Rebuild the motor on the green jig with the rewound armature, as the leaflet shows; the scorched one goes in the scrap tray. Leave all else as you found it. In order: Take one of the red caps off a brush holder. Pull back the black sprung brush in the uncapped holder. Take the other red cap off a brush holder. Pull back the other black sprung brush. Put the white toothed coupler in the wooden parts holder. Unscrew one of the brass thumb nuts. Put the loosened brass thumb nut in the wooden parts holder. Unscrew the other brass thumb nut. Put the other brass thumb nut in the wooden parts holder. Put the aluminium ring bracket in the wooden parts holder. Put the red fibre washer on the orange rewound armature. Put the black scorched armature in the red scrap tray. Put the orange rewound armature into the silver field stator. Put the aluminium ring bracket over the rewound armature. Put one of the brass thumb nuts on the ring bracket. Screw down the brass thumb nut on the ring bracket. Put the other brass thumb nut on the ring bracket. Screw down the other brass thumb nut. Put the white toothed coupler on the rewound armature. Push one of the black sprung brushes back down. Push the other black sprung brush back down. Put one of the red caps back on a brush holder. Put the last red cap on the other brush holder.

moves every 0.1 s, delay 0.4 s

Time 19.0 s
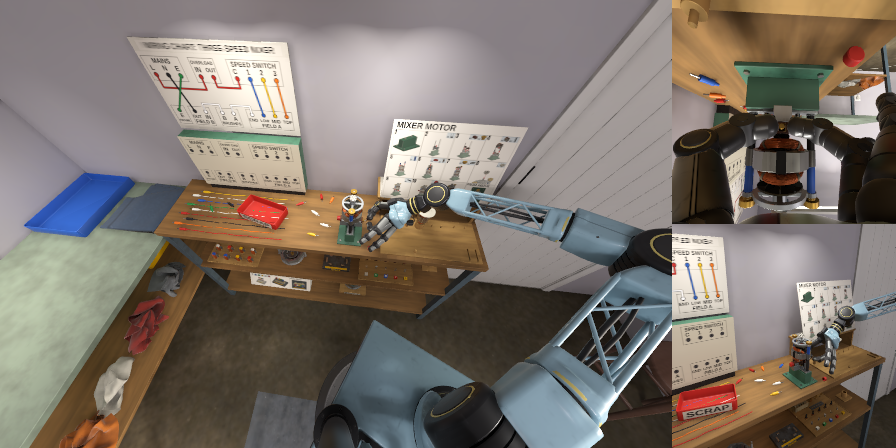C554 R533680384422562508489500401012t500480658i530612667m500515660r470612667e662601298

Ri500502498r500502498
Ri500504496r500504496
hold
hold
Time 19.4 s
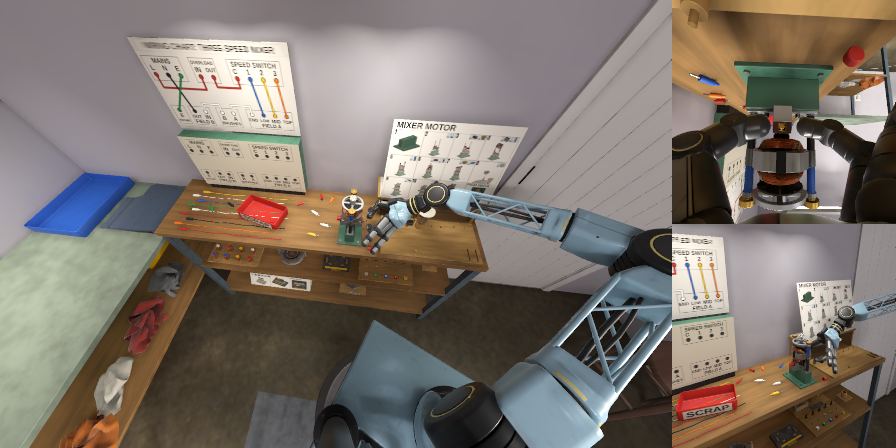C554 R533680384422562508489500401028t500473658i530622659m500524660r470622659e662601298

R501500499
R507499498i500505496r500505496
R513495496
R515480494500500497500i500502498r500502498
R512464492500500494500
R506454491499500491500e492455490
R503453493498500489500e485450494
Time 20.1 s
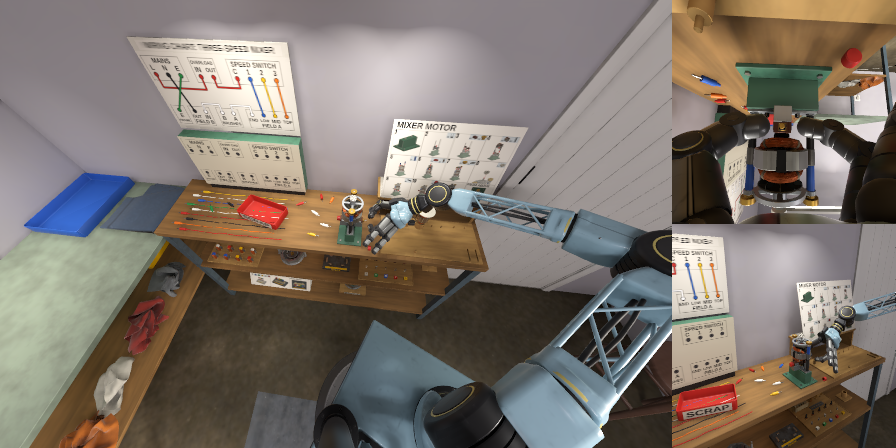C554 R535680384422562508489500401029t500472658i530624658m500525660r470624658e663601297

R497451496498499485500e475445501
R490448497498499479500e466446508
R484453499497499476500e460454518
R479463501496500476500e455462526
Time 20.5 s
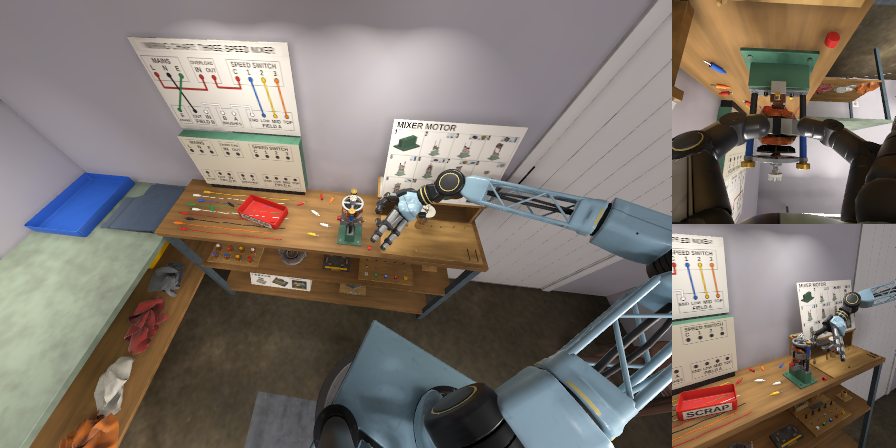C554 R540664381429570508489500401029t500472658i530625657m500525660r470625657e663587291

R475471502497500477500e447460528
R472478502497500479500
R471487502498500481500
R471495503498500483500
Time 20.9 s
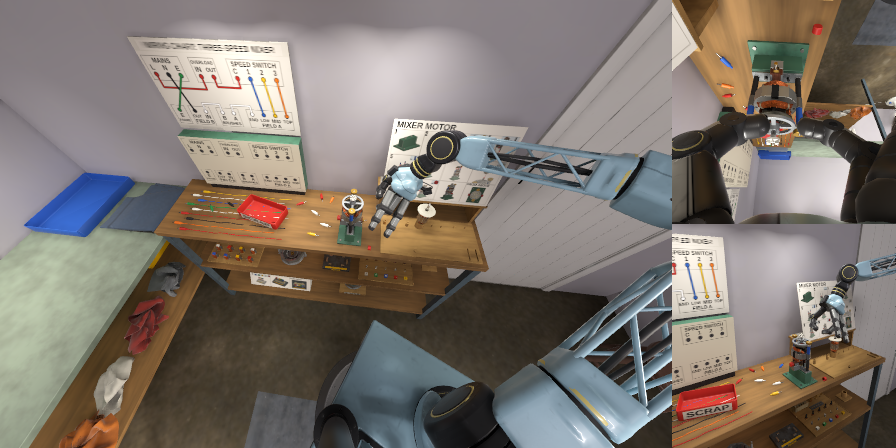C554 R536644380452588506489500401029t500472658i530625657m500525660r470625657e650563292

R471498503498500483500
R471498502498500484500
R472499502499499484500
R474501502499499484500
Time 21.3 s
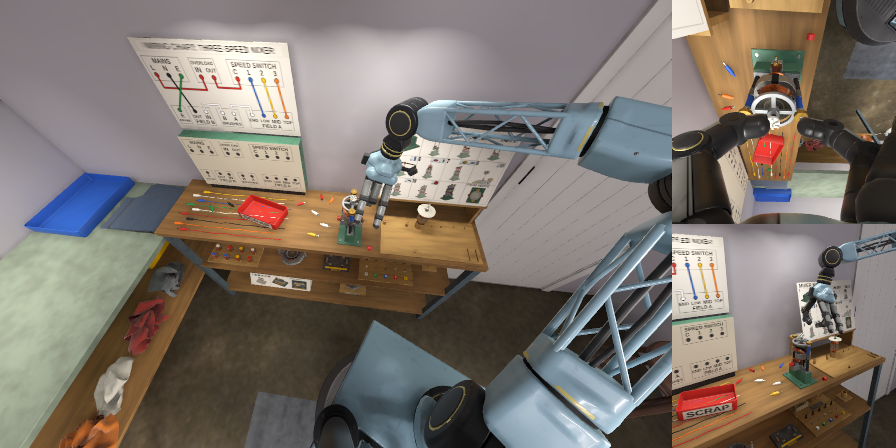C554 R526637381479598502489500401029t500472658i530625657m500525660r470625657e626546301

R473501502499500485500
R472502503499500485500
R474505502499500484500
R475509502498500484500
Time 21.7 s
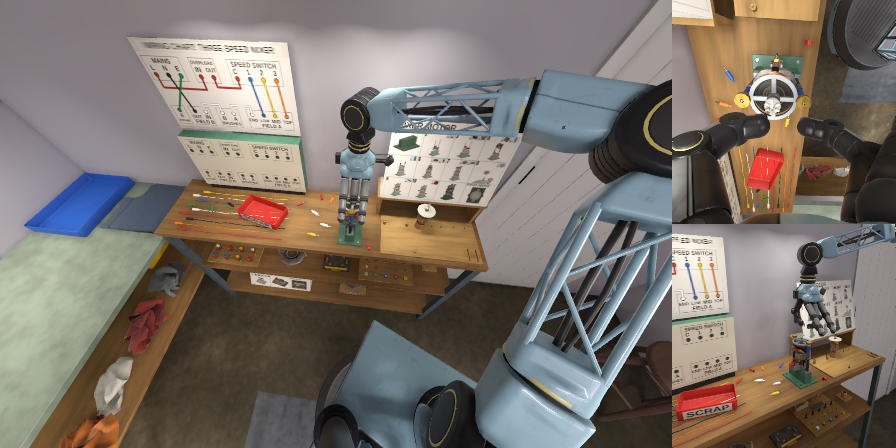C554 R515636382502600499490500401029t500472658i530625657m500525660r470625657e603539310

R477512502498500484500
R477514502499500484500e452524525
R478516502499500483500
R482525502498499480500
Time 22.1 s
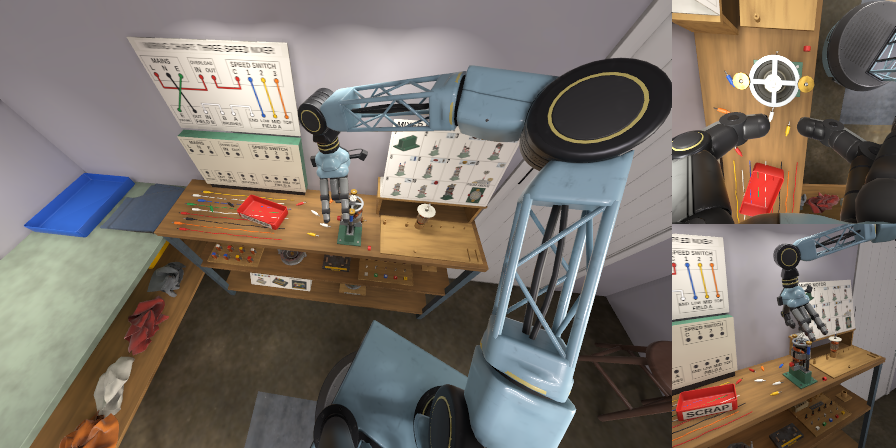C554 R504637384524597497489500401029t500472658i530625657m500525660r470625657e581540319

R486534502498499478500
R488541501498499477500
R492548502498500475500
R497555503498500476500
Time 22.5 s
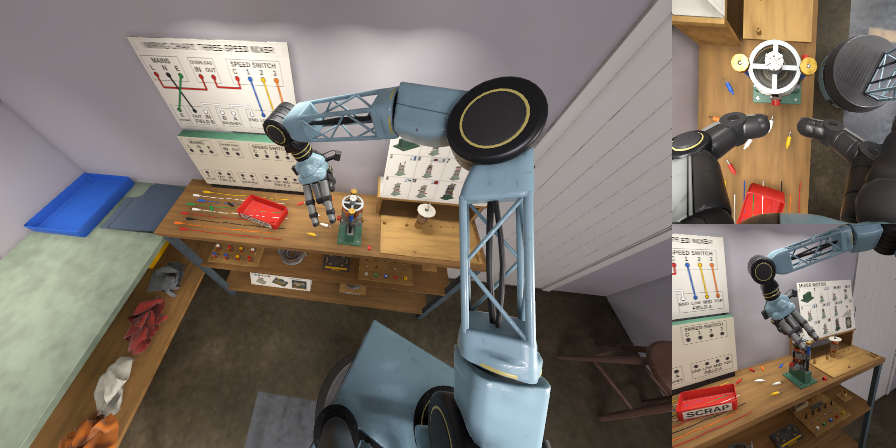C554 R495643385546589494489499401029t500472658i530625657m500525660r470625657e560548328

R502556504498499482500e454546510
R508549503499499488500e461528501
R508535502500499493500e470515496
R506523501500499496500e480510497
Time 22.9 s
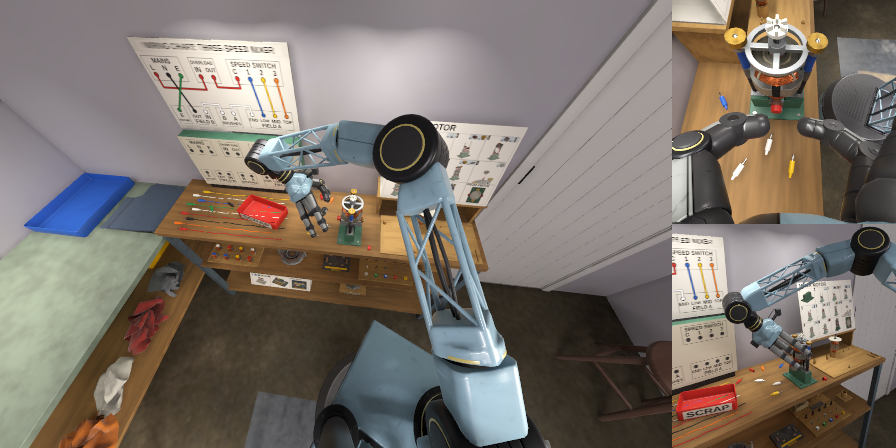C554 R492660386573568491488500401029t500472658i530625657m500525660r470625657e536565336

R503512500e492505499
hold
hold
hold
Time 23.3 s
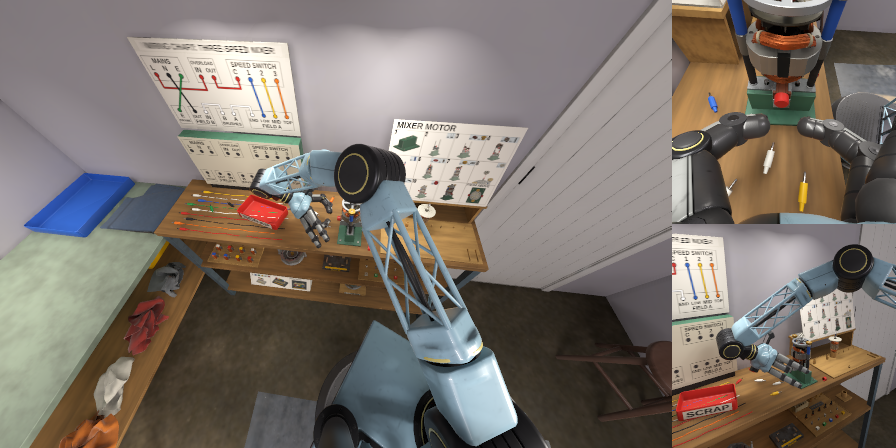C554 R494678388583554490489499401029t500472658i530625657m500525660r470625657e518579337

R506500499501500508500
R511500498502500515500
R516499497503500518500
R515499496502500517500
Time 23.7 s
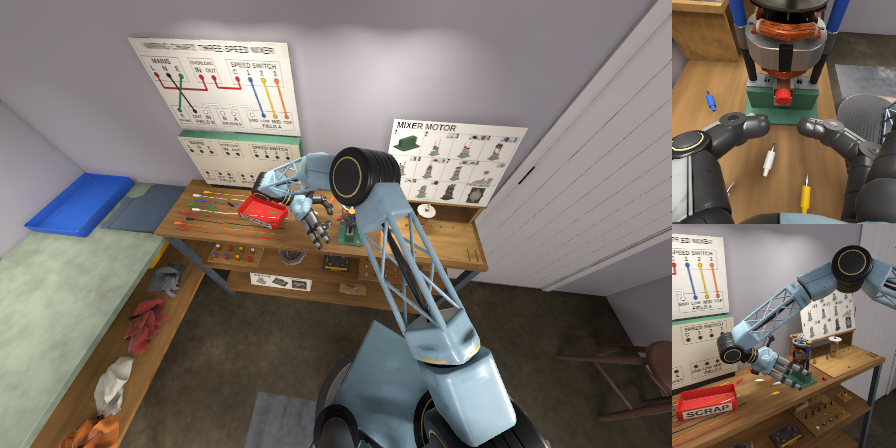C554 R495680388584554491489500401029t500472658i530625657m500525660r470625657e515580337

R513499497501501513500
R512500497501501508500
R508500498500500504500
R502500499500500502500
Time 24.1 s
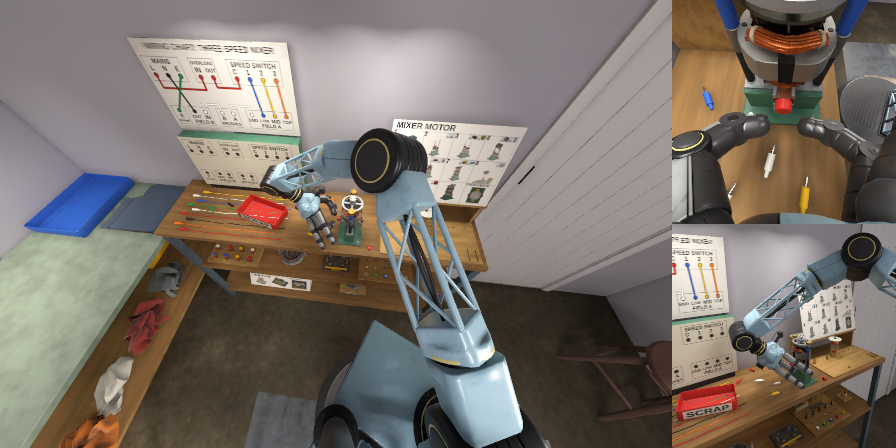C554 R499680388572569493490501400029t500472658i530625657m500525660r470625657e526570336

R500501499
hold
hold
hold
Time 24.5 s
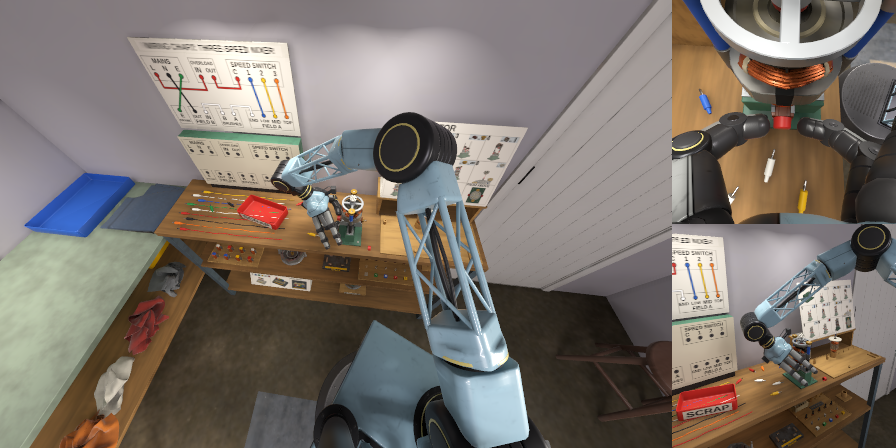C554 R503680387564576494490500401029t500472658i530625657m500525660r470625657e536563335

Rt500504500m500497500
Rt500505500m500495500
R500500499t500505500
Rt500504500m500495500
Rt500503500m500495500
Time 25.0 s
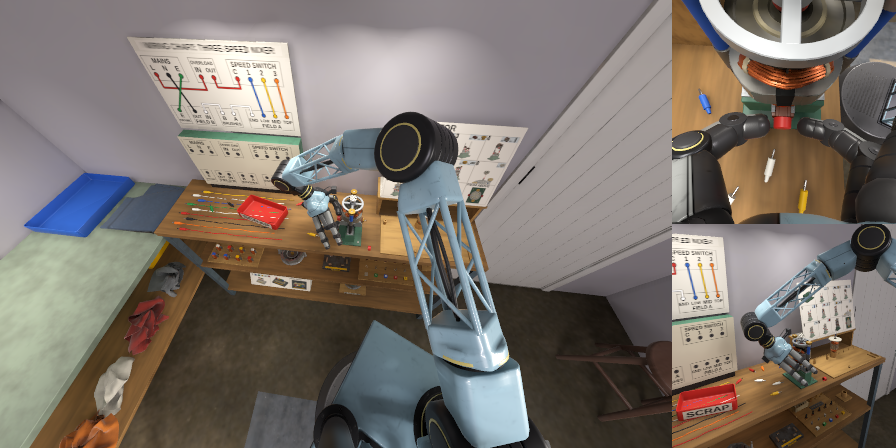C554 R503680387564576493489500401029t500473658i530625657m500525660r470625657e537563335

Rt500503500
Rt500500499m500499499
Rt500502498i500495504m500495497r500495504
Rt500504496i500493506m500491495r500493506
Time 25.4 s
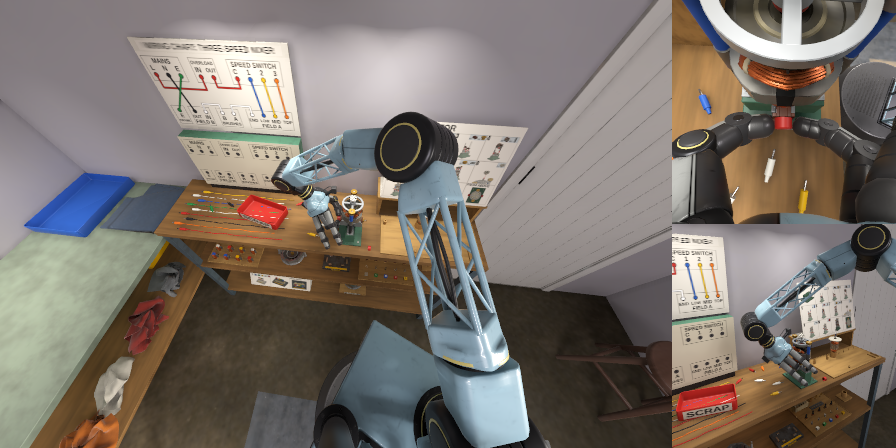C554 R503680387564576493489500401018t500478658i530625657m500519660r470625657e537563335

Rt500505496i500493506m500491495r500493506
Rt500507497i500492506m500490495r500492506
Ri500492506r500492506
Ri500492506r500492506
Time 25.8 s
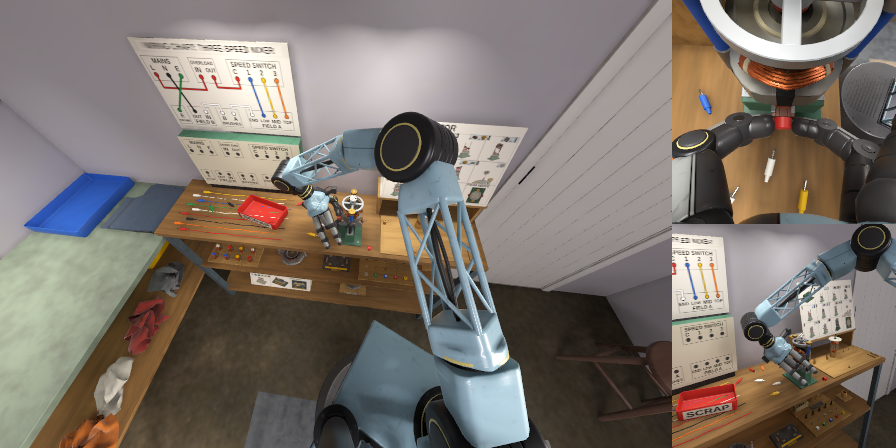C554 R503680387564576493489500401017t500478658i530624658m500518660r470624658e537563335

Ri500492505r500492505
Ri500492505r500492505
R499500499i500493504r500493504
Ri500493504r500493504
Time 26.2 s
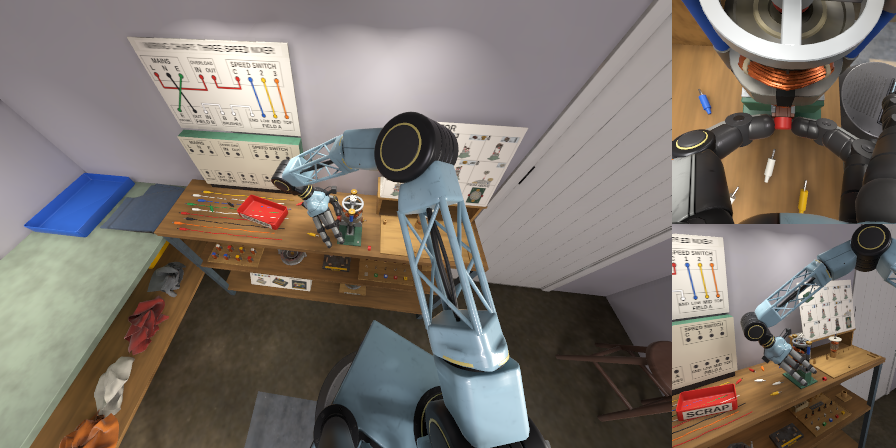C554 R503680387564576493489500401016t500478658i530613667m500518659r470613667e537563335

R498500499
Ri500495502r500495502
R498501499
R497501499i500497501m500489495r500497501
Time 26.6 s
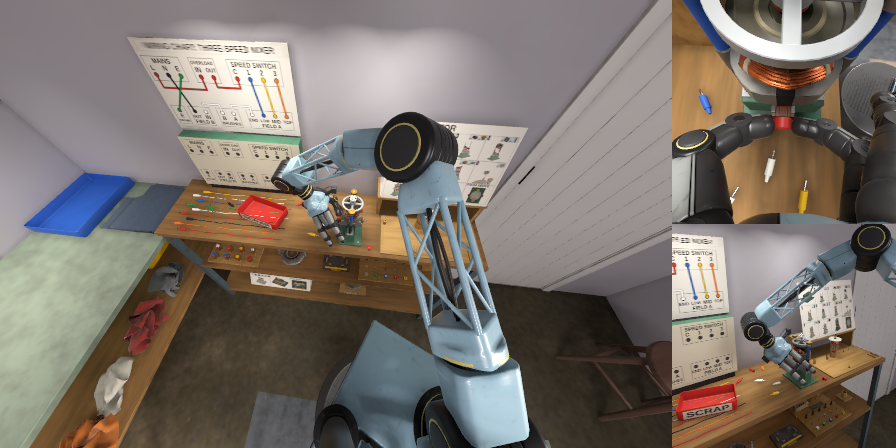C554 R503680387564576493489500401016t500478658i530604672m500518660r470604672e537563335

Ri500497501r500497501
R496500499
hold
R496500499
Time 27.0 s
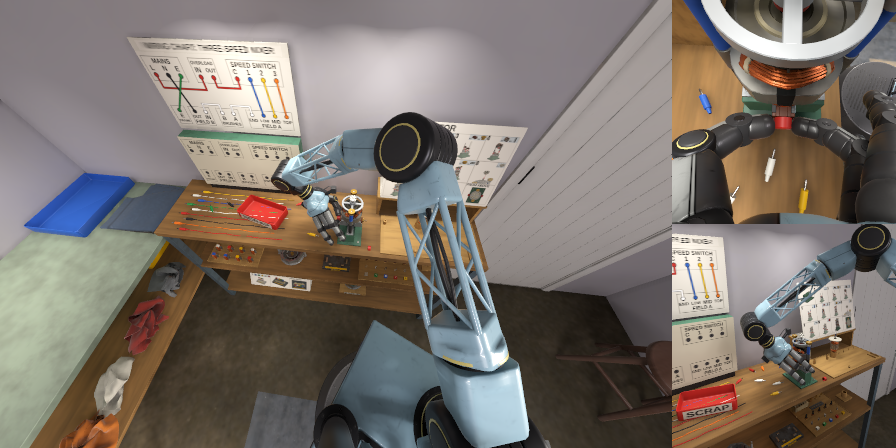C554 R503680387564576493489500401016t500478658i530597675m500518660r470597675e536563335

R496500499
R492501499
R489501499
R486503491
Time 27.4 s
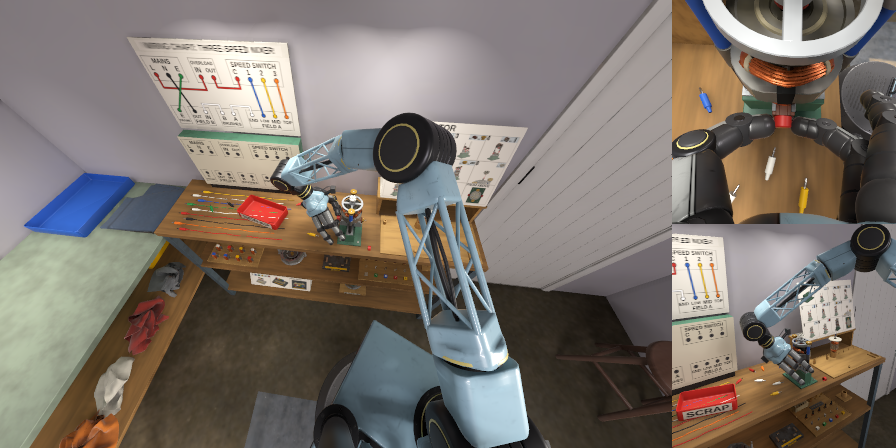C554 R503680388564576493489500401016t500478658i530595676m500518660r470595676e536563335

R483508477
R480514465
R480519458e491505500
R483525463
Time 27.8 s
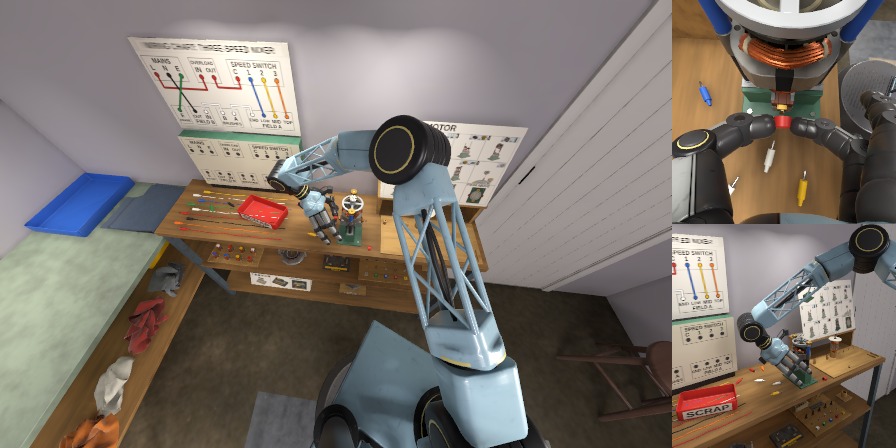C554 R499680387564576493489500401014t500479658i530595676m500516659r470595676e534564335

R491530477
R496528490
R499522496
R500513499
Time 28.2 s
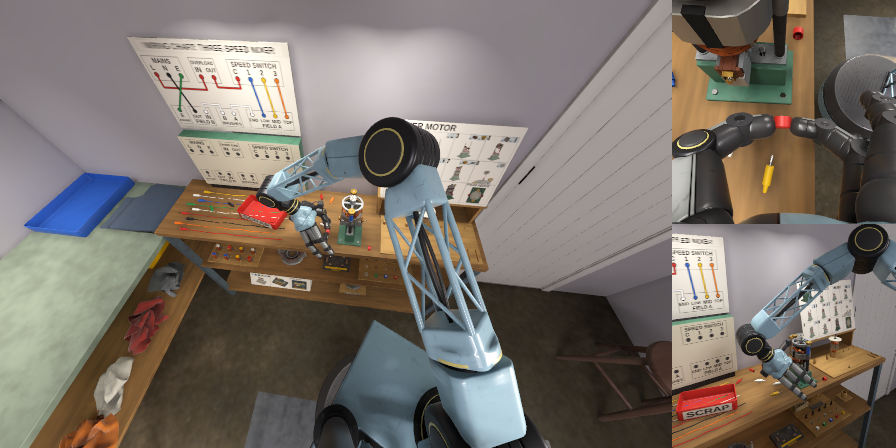C554 R491687373564576494490501401014t500479658i530595676m500516659r470595676e529564334

hold
hold
hold
hold
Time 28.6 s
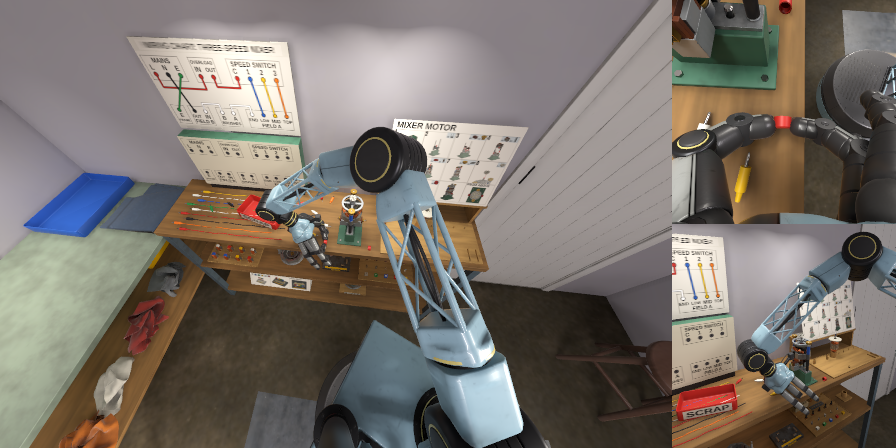C554 R490697369564576493489500401014t500479658i530595676m500516659r470595676e526570336

R500501499
R500502499
R500503499
R499503499
R499503499
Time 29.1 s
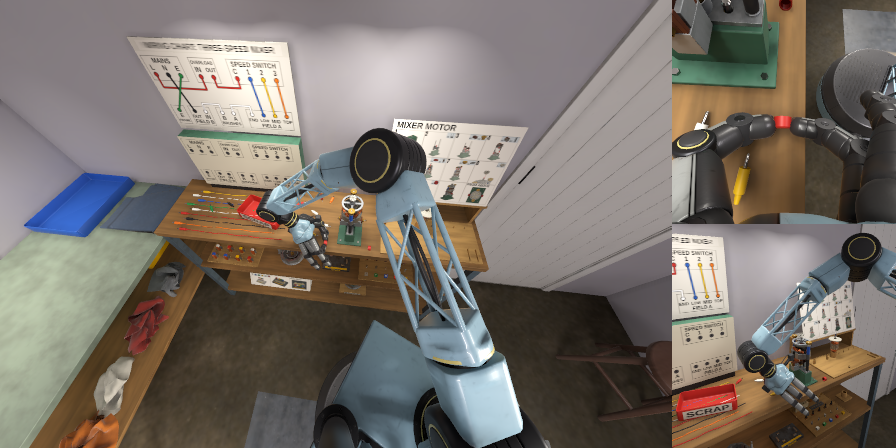C554 R490698369564576493489500401014t500479658i530595676m500516659r470595676e526570336

R500503499
R500503499
hold
R499502499
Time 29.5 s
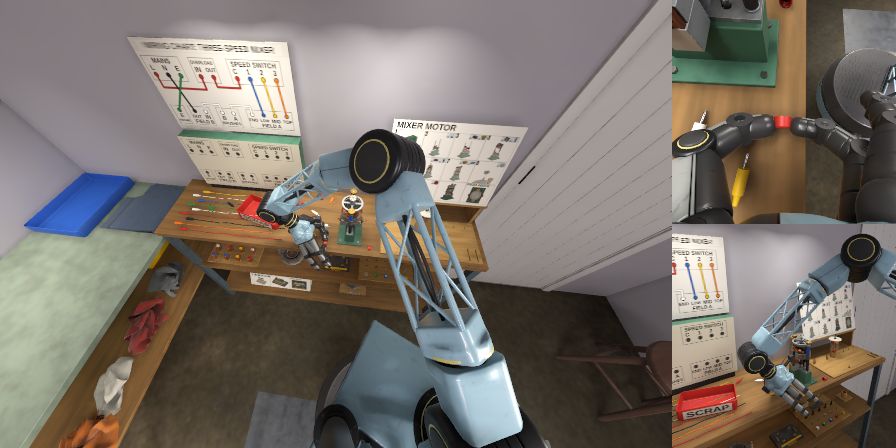C554 R490699369564576493489500401014t500479658i530595676m500516659r470595676e525571336

R500500499t500506498m500491496
R500500499
hold
hold
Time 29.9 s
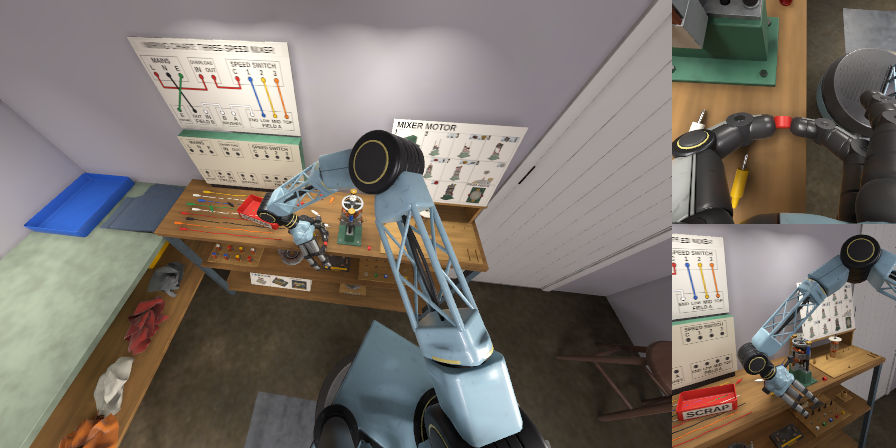C554 R490699369564576493489500401014t500479657i530595676m500516659r470595676e525572337

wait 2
Rt500503499m500495498
Rt500500499m500499500
Rt500499500m500501500
Rt500499500
